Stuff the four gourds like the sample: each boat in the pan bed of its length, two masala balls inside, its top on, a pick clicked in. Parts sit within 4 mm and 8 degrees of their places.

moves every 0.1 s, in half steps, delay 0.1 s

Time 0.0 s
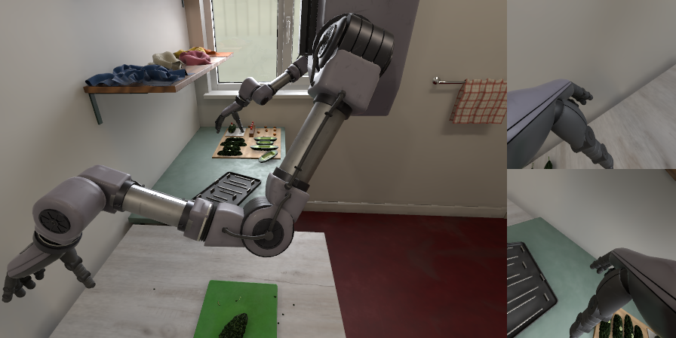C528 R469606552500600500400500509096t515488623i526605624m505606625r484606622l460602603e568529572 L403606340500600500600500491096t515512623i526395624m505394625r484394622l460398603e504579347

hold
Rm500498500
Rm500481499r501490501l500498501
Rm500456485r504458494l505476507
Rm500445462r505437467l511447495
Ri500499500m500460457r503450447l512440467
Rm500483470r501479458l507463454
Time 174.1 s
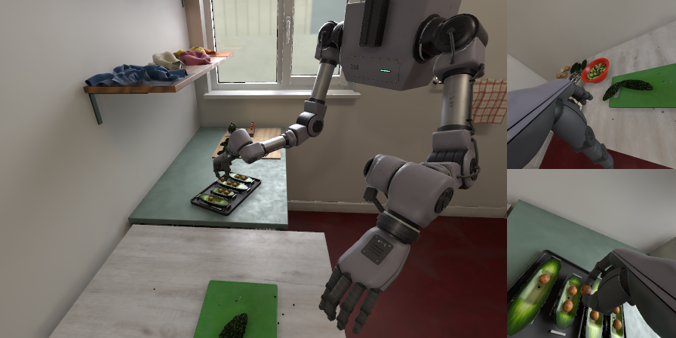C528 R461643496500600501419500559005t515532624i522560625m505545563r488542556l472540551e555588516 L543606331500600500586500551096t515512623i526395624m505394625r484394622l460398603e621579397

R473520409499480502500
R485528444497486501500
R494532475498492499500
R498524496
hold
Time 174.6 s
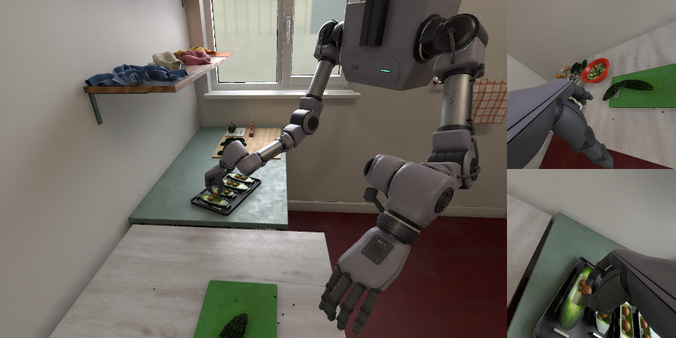C528 R457649482501600501413500549005t515532624i522560625m505545563r488542556l472540551e549583508 L543606331500600500586500551096t515512623i526395624m505394625r484394622l460398603e621579397

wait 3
R500500500
hold
hold
R499514502
R497528501
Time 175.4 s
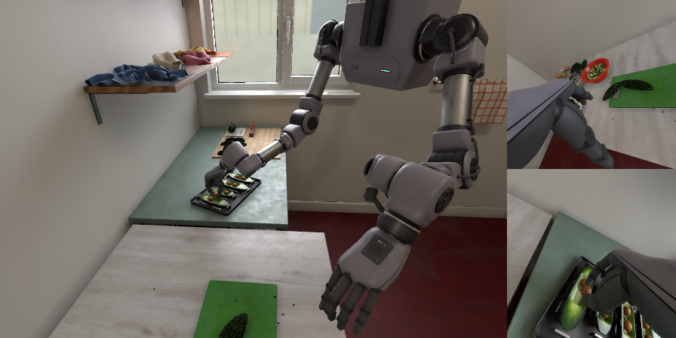C528 R457650482500600500413500549005t515532624i522560625m505545563r488542556l472540551e548583508 L543606331500600500586500551096t515512623i526395624m505394625r484394622l460398603e621579397

R499530502
R499524502
R500514500
R500506500499500502500
hold
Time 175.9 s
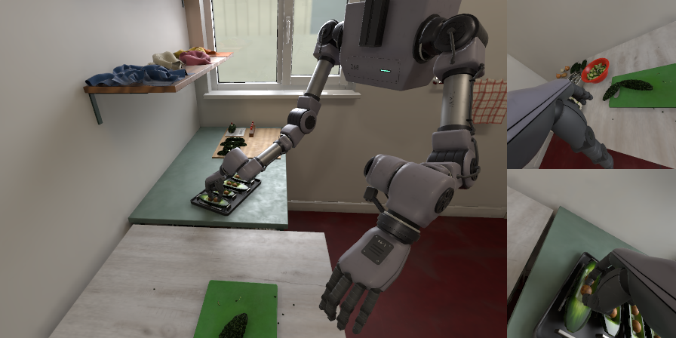C528 R457655482500600500413500550005t515532624i522560625m505545563r488542556l472540551e546582508 L543606331500600500586500551096t515512623i526395624m505394625r484394622l460398603e621579397

hold
Rt502508498i499494498
Rt501503499i500498499
Rt500499500i500501500
hold
Rt500499500
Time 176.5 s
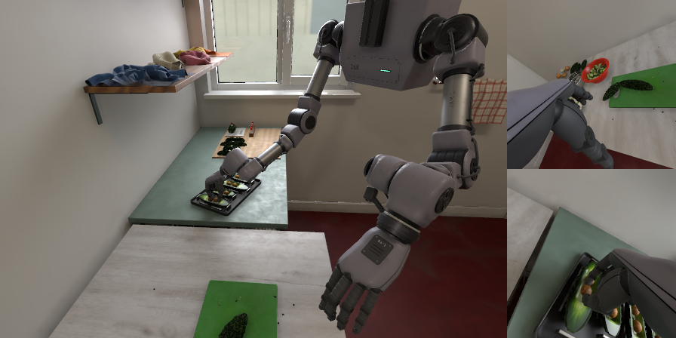C528 R457655482500600500413500550007t515531624i522562625m505545563r488542556l472540551e547582508 L543606331500600500586500551096t515512623i526395624m505394625r484394622l460398603e621579397

Rt500499500i500501500
Rt500499500
hold
Ri500499500
Rt500498500i500500499
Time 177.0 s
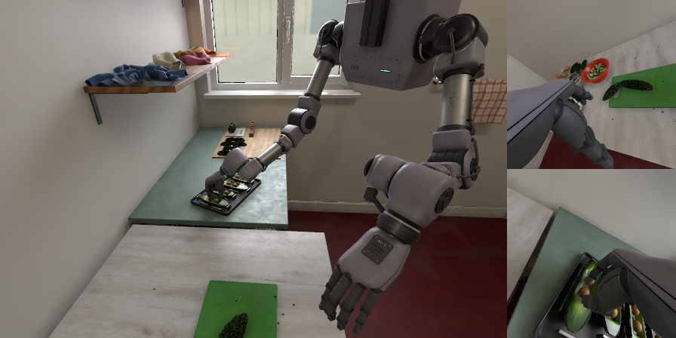C528 R457655482500600500413500550009t514529624i522563624m505545563r488542556l472540551e547582508 L543606331500600500586500551096t515512623i526395624m505394625r484394622l460398603e621579397

Ri500501500
Ri500501500
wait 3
R500492500
R500482500
R500468500t500498500i500501500m500499504r500499504l500499503
R501454503i500502501m500500506r500499505l500499504
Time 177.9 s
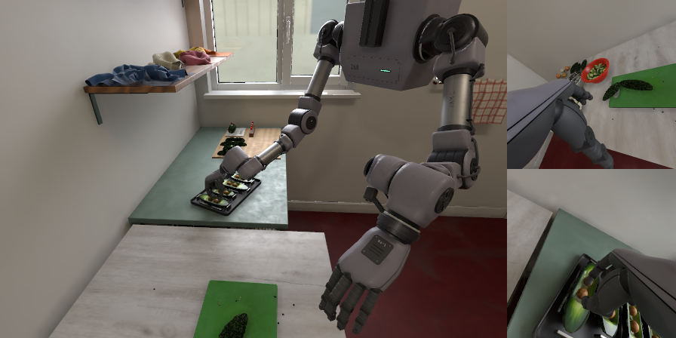C528 R457651482499600500413500550011t514528624i522564625m505544564r488542557l472539552e548583509 L543606331500600500586500551096t515512623i526395624m505394625r484394622l460398603e621579397

R503440518501508498500m500500506r500499505l500499505
R505434538501516498500i500502501m500500506r500499505l500499505
R508446568500520500500t501499500i500501500m500499505r500499505l500499504
R510462595500524500500
R512480608501524498500m500500502
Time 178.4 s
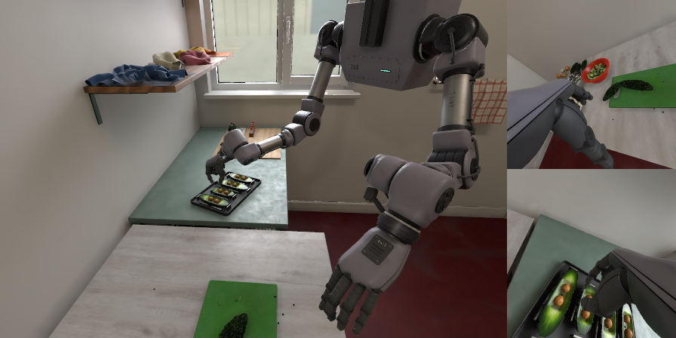C528 R459637495500600499421500561014t515526624i522566626m505543573r489540565l473538559e553587515 L543606331500600500586500551096t515512623i526395624m505394625r484394622l460398603e621579397

R512490603503522499500l500500501
R510498591503518499500
R508500571500514500500
R504500540500508500500
R501500514
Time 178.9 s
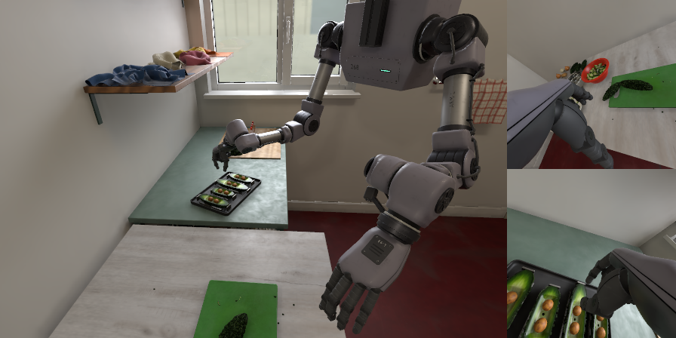C528 R461636516499600500430500572014t515526624i522567626m505544574r489540566l473538560e555591529 L543606332500600500586500551096t515512623i526395624m505394625r484394622l460398603e621579397

hold
hold
B499499500
B496492500
B492479500
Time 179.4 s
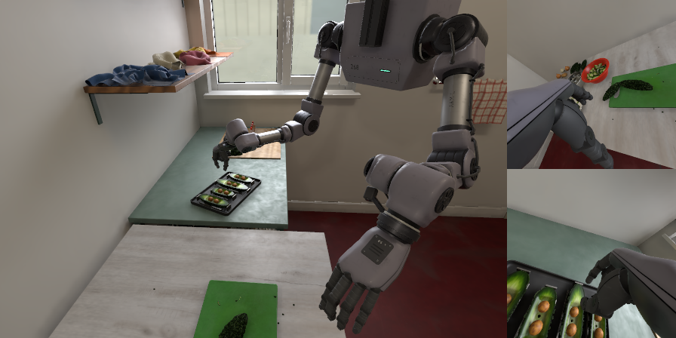C528 R461636516500600500430500572014t515526624i522567626m505544574r489540566l473538560e555591530 L543606332500600500586500551096t515512623i526395624m505394625r484394622l460398603e621579398

B486465500
B482453500
B478446500
B478445500
B479448500
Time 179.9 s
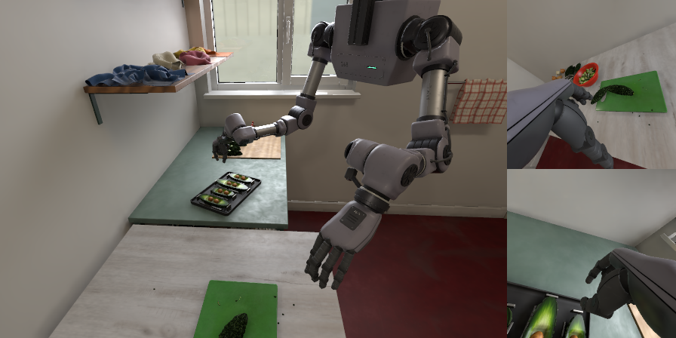C528 R457636542500600500430500572014t515526624i522567626m505544574r489540566l473538560e550591554 L539606357500600500586500551096t515512623i526395624m505394625r484394622l460398603e617579423

B483457500
R500500496 B487468500
B493483500
hold
hold
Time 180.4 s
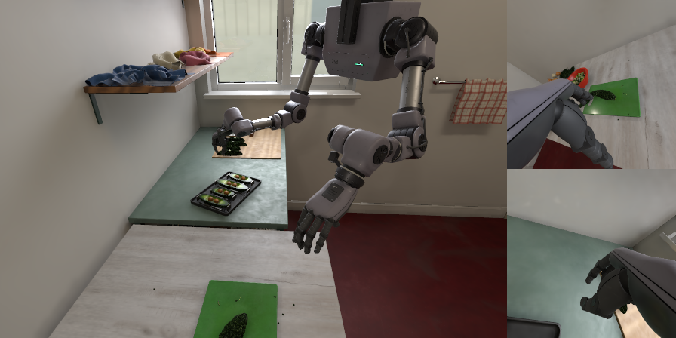C528 R454636558500600500430500572014t515526624i522567626m505544574r489540566l473538560e548591570 L537606373500600500586500551096t515512623i526395624m505394625r484394622l460398603e615579438

hold
hold
hold
hold
R501500503t500499500i500501500
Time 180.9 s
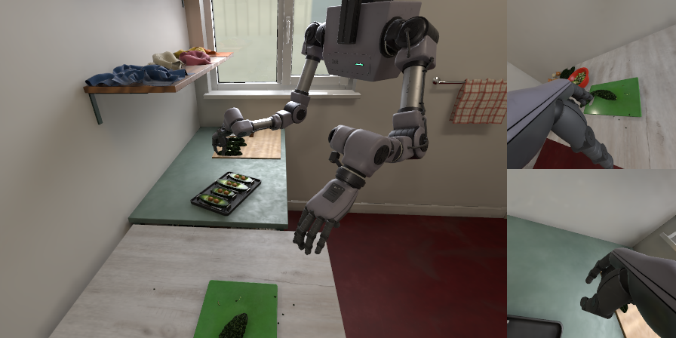C528 R454636557500600500430500572014t515526624i522567626m505544574r489540566l473538560e548591569 L537606372500600500586500551096t515512623i526395624m505394625r484394622l460398603e615579437

R503502525t500496500i501505500
R506504555500502500500t500492500i501508500
R509506585500512500500t500490500i501510500
R511508605500524500500t500491500i501509500
R513508620500532500500
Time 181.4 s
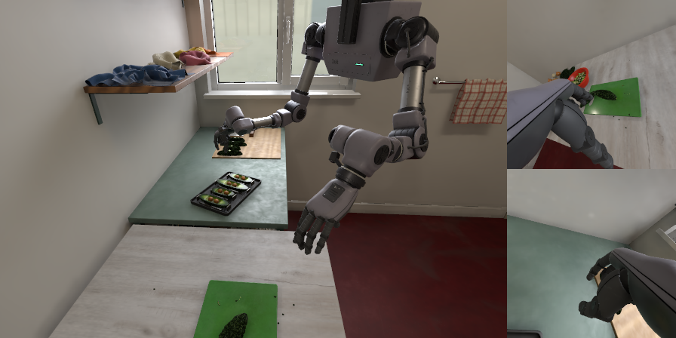C528 R456638573500600500437500578030t515516624i523577626m505544574r489540566l473538560e549592582 L537606372500600500586500551096t515512623i526395624m505394625r484394622l460398603e615579438

R515508629500534500500
R516510636501534498500
R515510633501534498500
R515510633500536500500
R514508630500534500500
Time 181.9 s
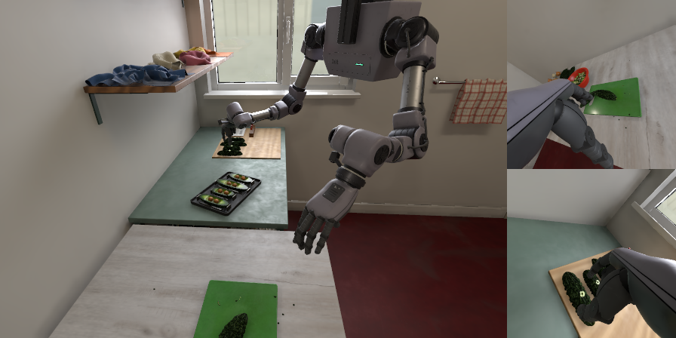C528 R460640607499600500464500593034t515513624i523580626m505544574r489540566l473538560e548588609 L537606372500600500586500551096t515512623i526395624m505394625r484394622l460398603e615579438

R515508633501534498500
R516510636501536498500
R516512636500536500500
R515512633500534500500
R513514620500530500500
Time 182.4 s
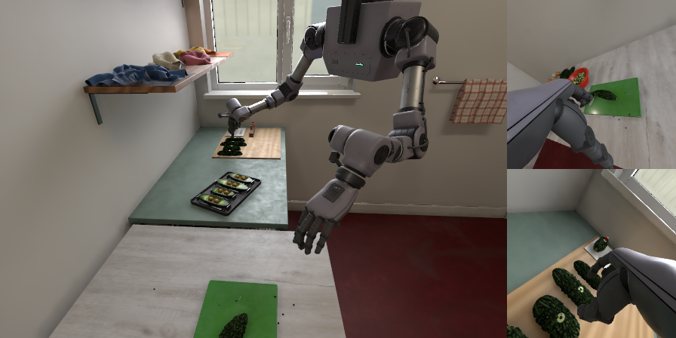C528 R464643642500600499494501600034t515513624i523580626m505544574r489540566l473538560e545575631 L537606372500600500586500551096t515512623i526395624m505394625r484394622l460398603e615579438

R511518601502526501500
R509524566503518499500
R504526535501510498500
R501518510500504500500
R501508503
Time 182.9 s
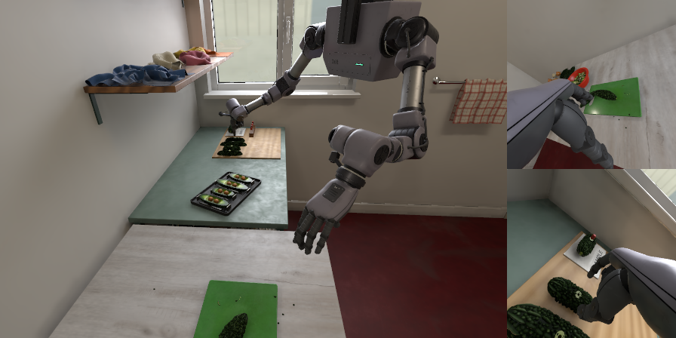C528 R466648658500600500509500600034t515513624i523580626m505544574r489540566l473538560e542573633 L537606372500600500586500551096t515512623i526395624m505394625r484394622l460398603e615579438

hold
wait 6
R501500498
hold
hold
R498500499
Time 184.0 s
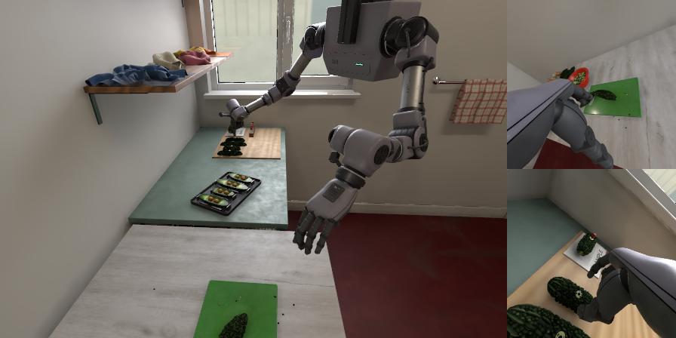C528 R466649658500600500509500600034t515513624i523580626m505544574r489540566l473538560e542573633 L537606372500600500586500551096t515512623i526395624m505394625r484394622l460398603e615579438

hold
R500502500t500498500i500501500
R500514500
R499528502i500501500
R499540502
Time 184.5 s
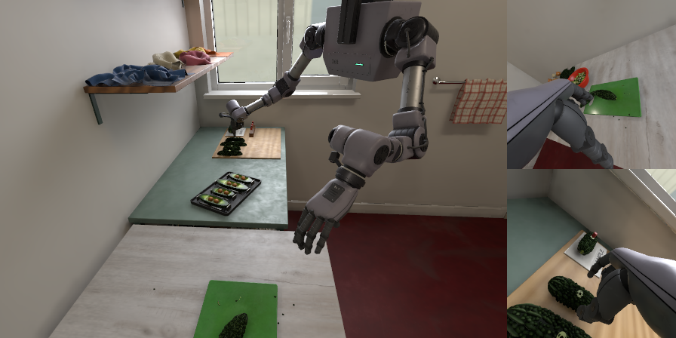C528 R466652658500600500509500600036t515512624i524581625m505544574r489540566l473538560e542574630 L537606372500600500586500551096t515512623i526395624m505394625r484394622l460398603e615579438

R500544500
R500538500
R498526499
R500514500
hold
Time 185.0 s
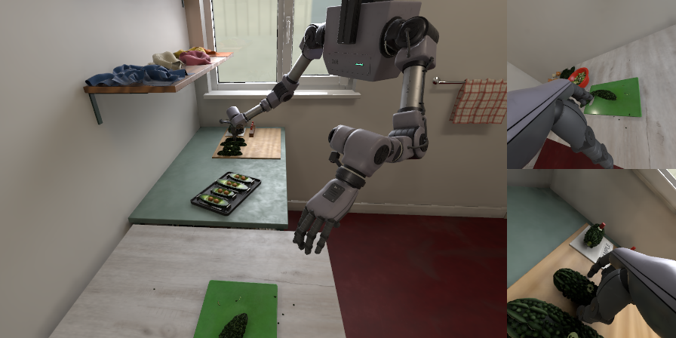C528 R466660658500600500509500600036t515511624i524581625m505544574r489540566l473538560e539578623 L537606372500600500586500551096t515512623i526395624m505394625r484394622l460398603e615579438

hold
hold
Rt500502500i500498500
R500502500t500505500i500495500
hold
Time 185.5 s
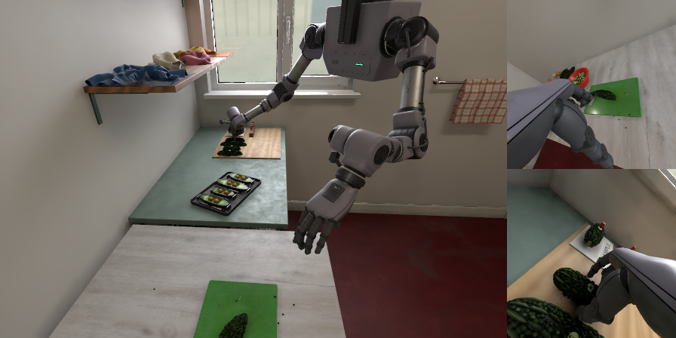C528 R466660658500600500509500600033t515513624i523580626m505544574r489540566l473538560e539578623 L537606372500600500586500551096t515512623i526395624m505394625r484394622l460398603e615579438

Rt500504500i500495500
Rt500503500i500495500
Rt500503500i500495500
Rt500499500i500499500
Rt500503500i499496499l500500499
Rt500508499i499492498m500500497r500500498l500500498
Rt501511499i499488498r500500497l500500497
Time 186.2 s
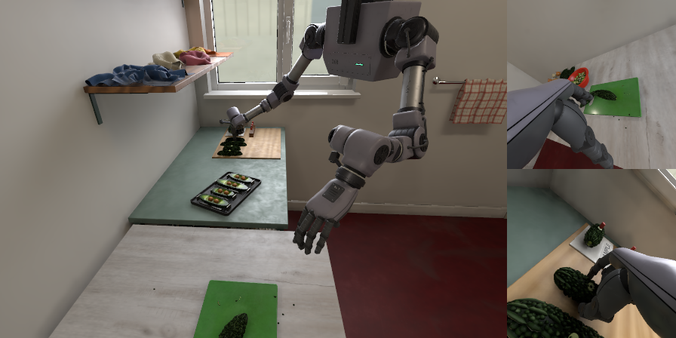C528 R466660658500600500509500600028t515516624i523576625m505544574r489540566l473538559e539578623 L537606372500600500586500551096t515512623i526395624m505394625r484394622l460398603e615579438

R500498500t501511499i499490499m500500497
R500482500t501512499i499489499m500500497r500500497l500500498
R500464500i499489498m500500497r500500497l500500498
R499452495500490500500t502512498m500500497l500500498
R501450482500480500500i499488498m500500497r500501497l500500498
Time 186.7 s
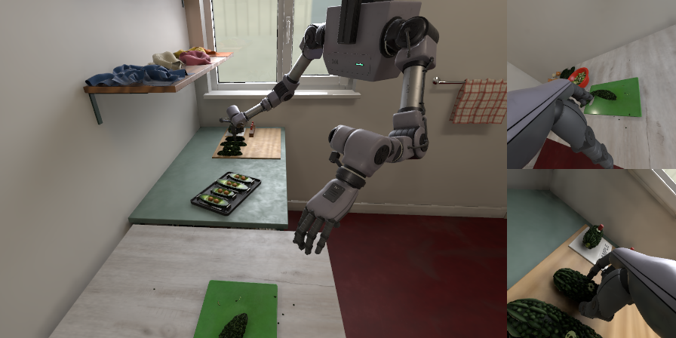C528 R466655658500600500508500600026t514518624i523574626m505544569r489540561l473538555e542576628 L537606372500600500586500551096t515512623i526395624m505394625r484394622l460398603e615579438

R504454455500466500500
R504460432498454499500m500500497r500501497l500501498
R506468410499444497500
R506478401500440500500
R506488394500438500500m500501498r500501499l500501498
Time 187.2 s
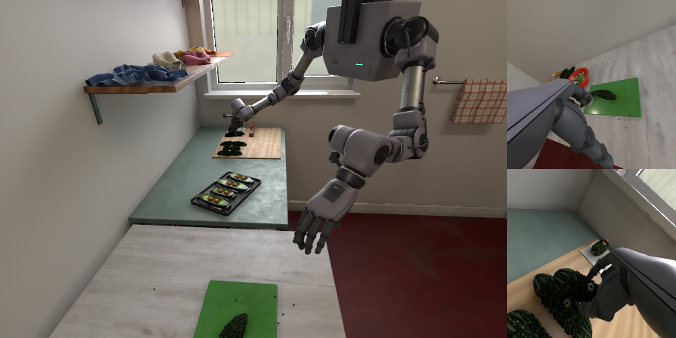C528 R467644642500600501471499596025t514519624i523574626m505544565r488542557l473539553e553573636 L537606372500600500586500551096t515512623i526395624m505394625r484394622l460398603e615579438

R506494394498438499500
R503498394498438499500
R503500394497440501500
R505502391497438501500
R506500394499438502500
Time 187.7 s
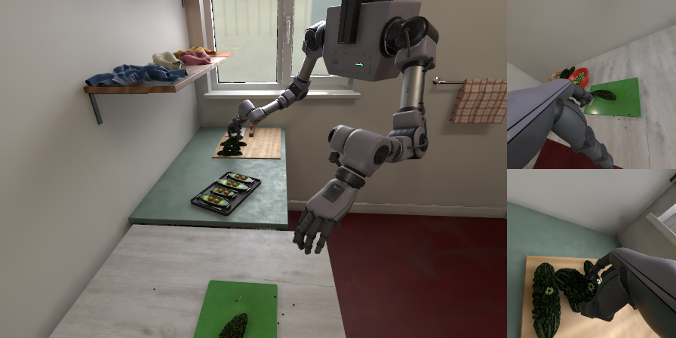C528 R468643614500600500424500566026t514519624i523574626m505545563r488543556l472540551e563581629 L537606372500600500586500551096t515512623i526395624m505394625r484394622l460398603e615579438

R506500394500438500500
R505500395498438499500
R504500393497438501500
R506500394497438501500
R504502393498438499500
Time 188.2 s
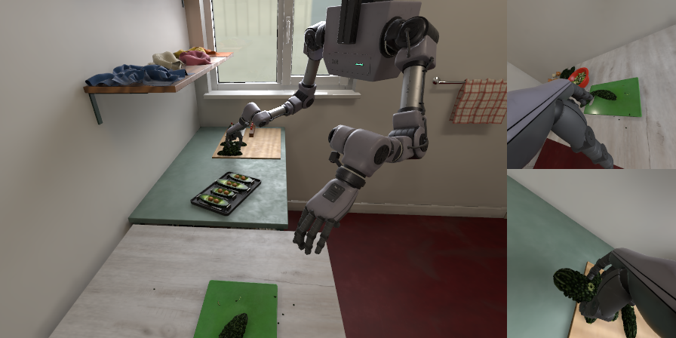C528 R470643587500600501401500515026t514519624i523574626m505545563r488543556l472540551e569588616 L537606372500600500586500551096t515512623i526395624m505394625r484394622l460398603e615579438

R504502393498438499500
R503500394497440501500
R506500394498438499500
R506500394498438499500
R505500391498438499500
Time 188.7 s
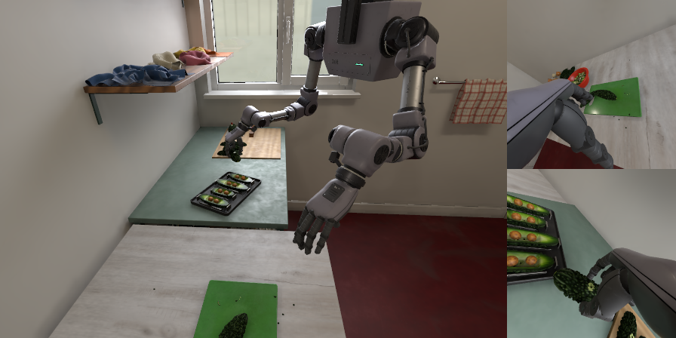C528 R471643559500600501408500461026t514519624i523574626m505545563r488543556l472540551e567594599 L537606372500600500586500551096t515512623i526395624m505394625r484394622l460398603e615579438

R506504394498440499500
R505506395498440499500
R504506409498446499500t504511498l500501500
R504508425498456499500
R503514453498472499500
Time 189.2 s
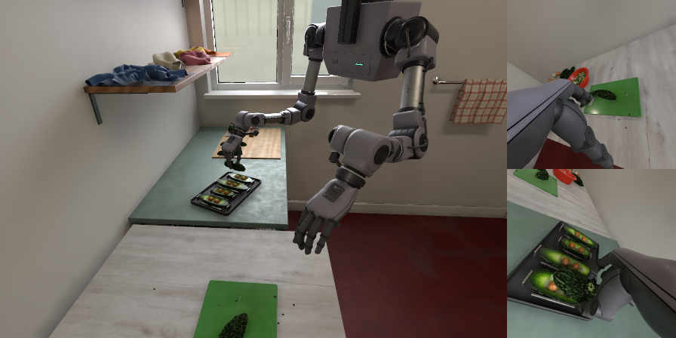C528 R472644533499600500439500420026t515518624i523574626m505545563r488543556l472540551e560595583 L537606372500600500586500551096t515512623i526395624m505394625r484394622l460398603e615579438

R503518472500484500500
R503514488t501512498
hold
hold
hold
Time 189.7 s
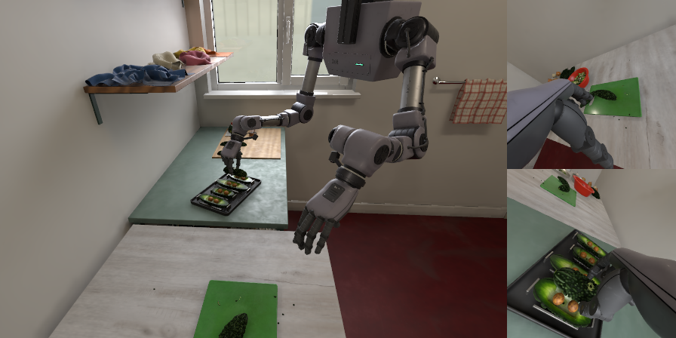C528 R473647528499600500448500415026t515518624i523574626m505545563r488543556l472540551e558594579 L537606372500600500586500551096t515512623i526395624m505394625r484394622l460398603e615579438

hold
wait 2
R509506505
R518512509
R526516511
R526518511
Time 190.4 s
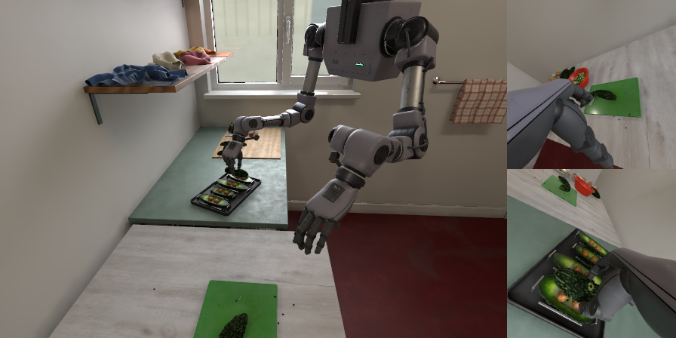C528 R476649529499600500448500415026t515518624i523574626m505545563r488543556l472540551e561595581 L537606372500600500586500551096t515512623i526395624m505394625r484394622l460398603e615579438

R518522509499498497500
R510526506
R503524502500500500500
R502518501
R500508500
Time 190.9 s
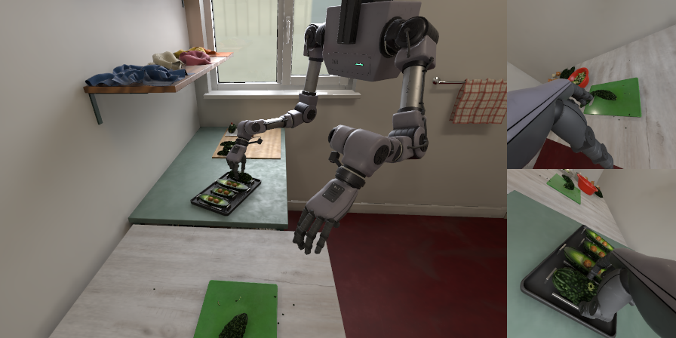C528 R479655531500600500448500414026t515518624i523574626m505545563r488543556l472540551e563595582 L537606372500600500586500551096t515512623i526395624m505394625r484394622l460398603e615579438

hold
R500502500
hold
Rt501509499i499491498
Rt501503500i500497500
Rt500499500i500501500
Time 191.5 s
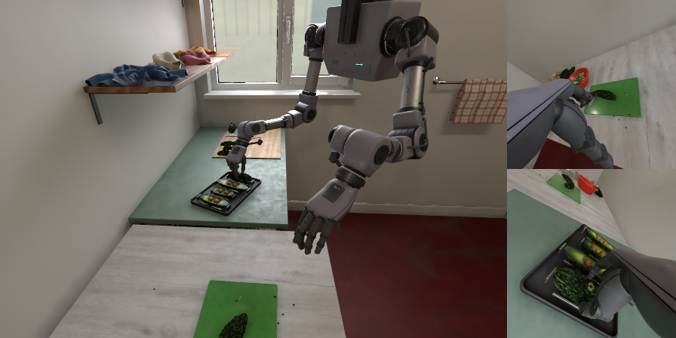C528 R479655531500600500448500414027t515518624i523574626m505545563r488543556l472540551e563595582 L537606372500600500586500551096t515512623i526395624m505394625r484394622l460398603e615579438

hold
Ri500501500
Rt500499500i500501500
Rt500497500i500503500
Rt501495500i501505500m500499503r500499503l500499502
Rm500499507r500499505l501498505
Rt500499500i500501500m500498507r500499505l501497506
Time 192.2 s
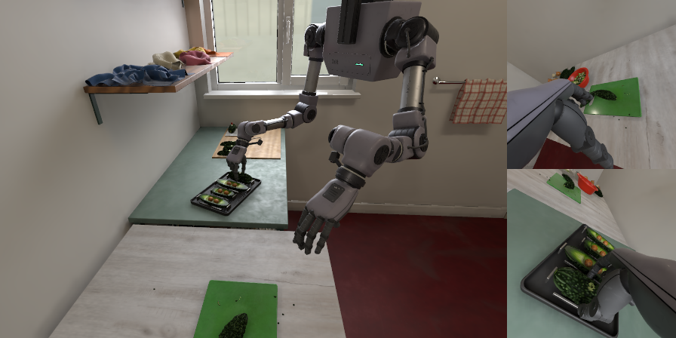C528 R479655531500600500448500414034t515513624i523580626m505544565r488542558l472540552e563595582 L537606372500600500586500551096t515512623i526395624m505394625r484394622l460398603e615579438

R500498500m500500506r500499505l500499505
R500494500m500500505r500499505l500500504
R500490500r500499504l500500502
R500482500
R499474502
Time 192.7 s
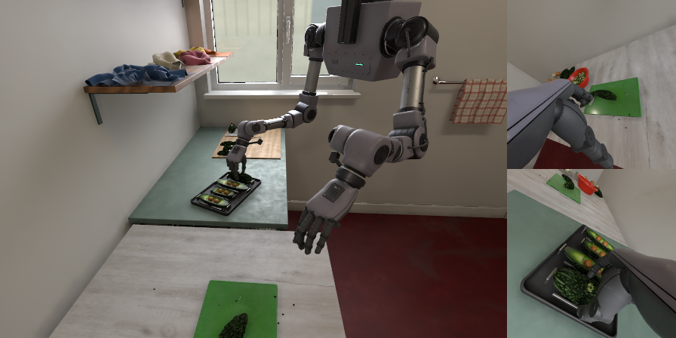C528 R479654531500600500448500414034t515513624i523580626m505543574r489540565l473538559e563595582 L537606372500600500586500551096t515512623i526395624m505394625r484394622l460398603e615579438

R499462509
R499456518500502500500
R497462528500512500500
R493478538500526500500
R493486554500540500500
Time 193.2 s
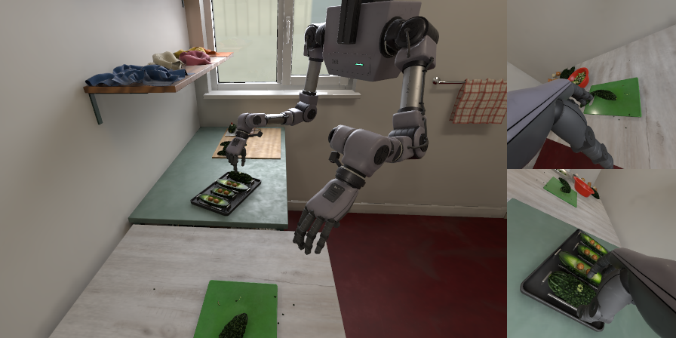C528 R478645535500600500443500418034t515513624i523580626m505543574r489540566l473538559e565595588 L537606372500600500586500551096t515512623i526395624m505394625r484394622l460398603e615579438

R491488569500550500500
R491492581500556500500
R489494584500560500500
R489496584500560500500l500500501
R489498584502560501500
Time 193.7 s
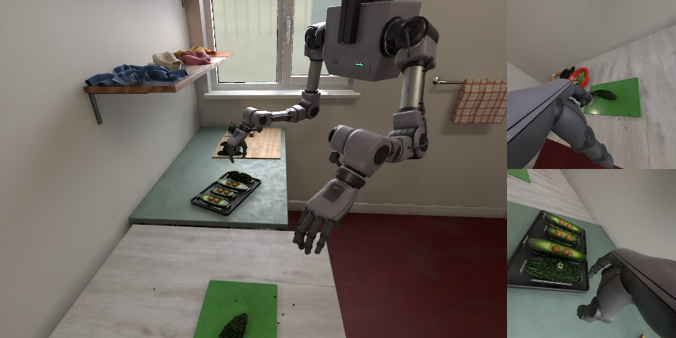C528 R476642554500600499412500453034t515513624i523580626m505543574r489540566l473538559e571593600 L537606372500600500586500551096t515512623i526395624m505394625r484394622l460398603e615579438

R488500589502562501500
R489500587502562501500
R488502589502562501500
R489502587503562499500
R487500586501560498500
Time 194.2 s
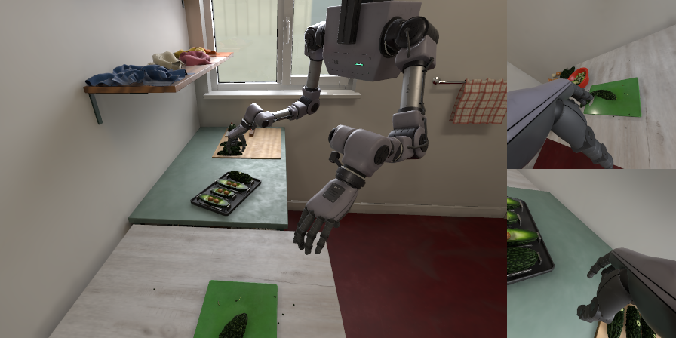C528 R473642577500600499400500506034t515513624i523580626m505543574r489540566l473538560e571590611 L537606372500600500586500551096t515512623i526395624m505394625r484394622l460398603e615579438

R487500586500562500500
R489502587502560501500
R490502585503560499500
R489502587503560499500
R487500586503562499500
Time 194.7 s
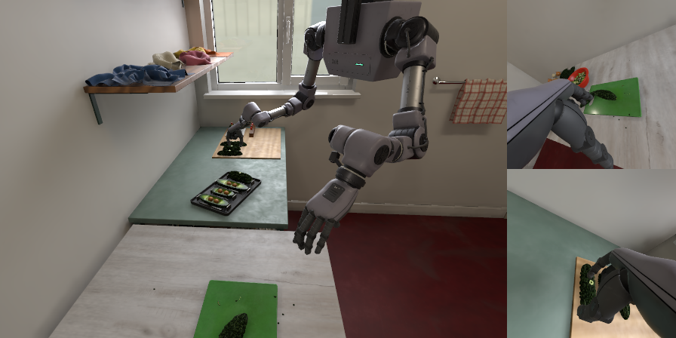C528 R470642599500600499418500557034t515513624i523580626m505543574r489540566l473538560e565586620 L537606372500600500586500551096t515512623i526395624m505394625r484394622l460398603e615579438

R489502587501562498500
R487502586501562498500
R487502586501560498500
R487502586503562499500
R489506584503560499500
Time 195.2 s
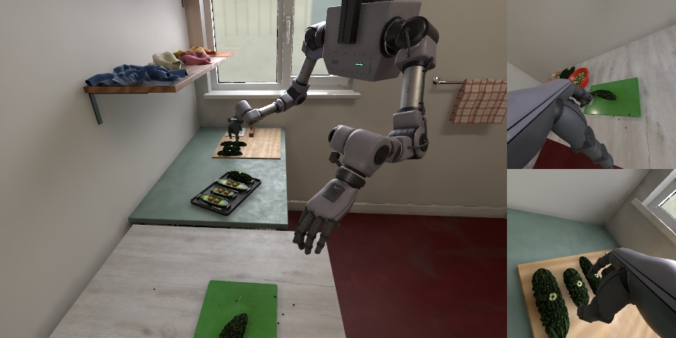C528 R467642622500600499461501592034t515513624i523580626m505543574r489540566l473538560e553581626 L537606372500600500586500551096t515512623i526395624m505394625r484394622l460398603e615579438

R491510581500558500500
R491514572500552500500
R493518557501542498500
R495524532501528498500
R499526513500516500500
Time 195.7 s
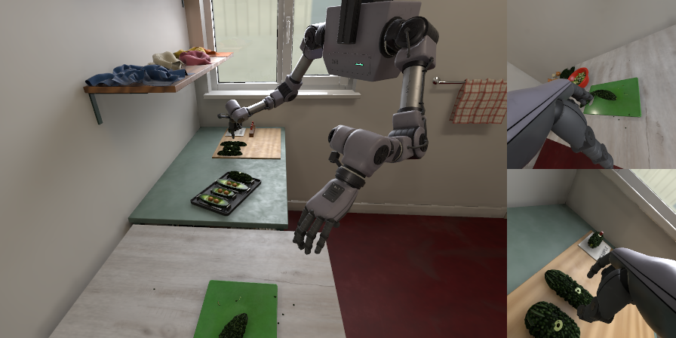C528 R465646640500600500505500600034t515513624i523580626m505543574r489540566l473538560e542578625 L537606372500600500586500551096t515512623i526395624m505394625r484394622l460398603e615579438

R501518503
hold
hold
hold
hold
hold
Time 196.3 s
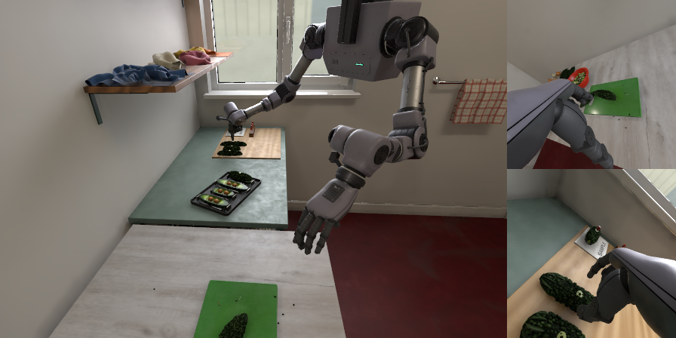C528 R465649641500600500509500600034t515513624i523580626m505543574r489540566l473538560e542579623 L537606372500600500586500551096t515512623i526395624m505394625r484394622l460398603e615579438

hold
R500516500t500499500i500501500
R502530501
R502540501
R502542501502502501500
R500538500
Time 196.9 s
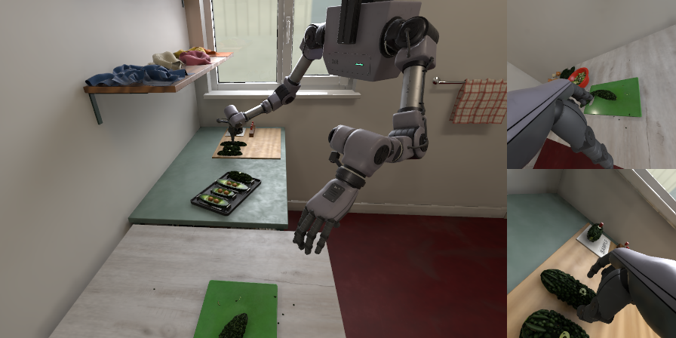C528 R465655641500600499510501600035t515512624i524581626m505543574r489540566l473538560e540581618 L537606372500600500586500551096t515512623i526395624m505394625r484394622l460398603e615579438

R499528497500500500500
R500514500
R500504500
Ri500501500
hold
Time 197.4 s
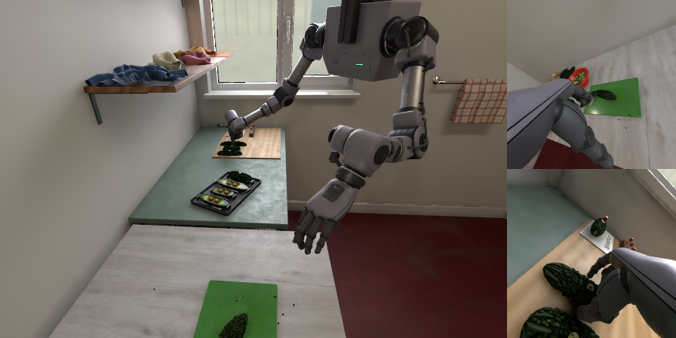C528 R465660641500600500510500599035t515512624i523580626m505543574r489540566l473538560e539582615 L537606372500600500586500551096t515512623i526395624m505394625r484394622l460398603e615579438

Rt500502500i500498500
Rt500505500i499495500
hold
hold
Rt500504500i499495500
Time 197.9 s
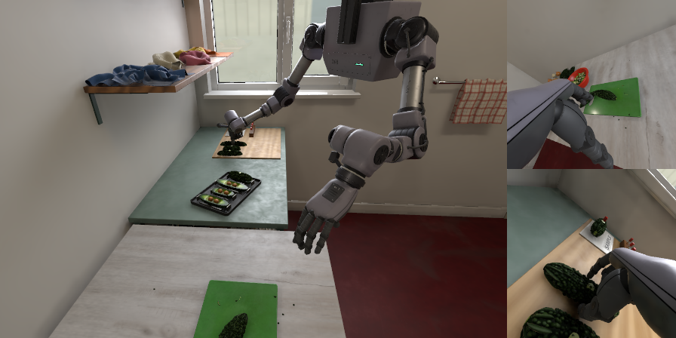C528 R465660641500600500510500599030t515515624i523578626m505543574r489540566l473538560e539582615 L537606372500600500586500551096t515512623i526395624m505394625r484394622l460398603e615579438

hold
Rt500504500i499494500
Rt500499500
Rt501501500i500497499
Rt501506499i500493498m500500499r500500499l500500498
Rt501512498i499489498m500500497r500500497
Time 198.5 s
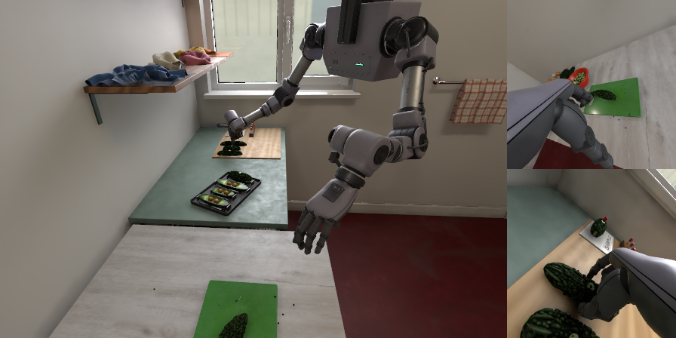C528 R464660641500600500510500600027t515517624i523576625m505543574r489540566l473538559e539582615 L537606372500600500586500551096t515512623i526395624m505394625r484394622l460398603e615579438

Rt501512498i499489498l500500497
R502500501i499489498m500500497r500500497
R502484501i499488498m500500497r500500497l500500498
R501464498m500500497l500500498
R499452495500490500500i499489498m500500497r500500497l500500498
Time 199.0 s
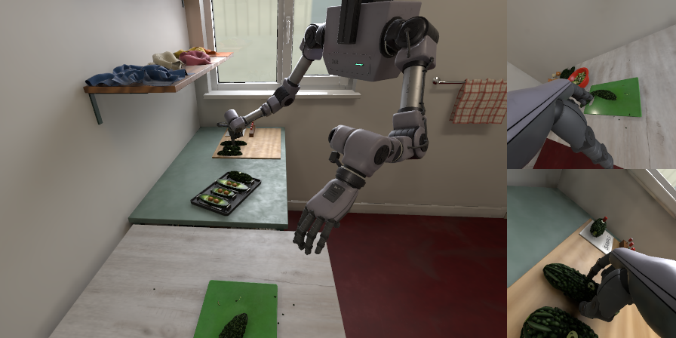C528 R465657641500600500510500600025t514519624i523574625m505543569r489540561l473538556e540581618 L537606372500600500586500551096t515512623i526395624m505394625r484394622l460398603e615579438

R499452483500480500500
R501454461501466498500t502511498m500500497r500501497l500501498
R500458434500454500500
R499470413498446499500m500500497r500501498l500501498
R500480404498442499500
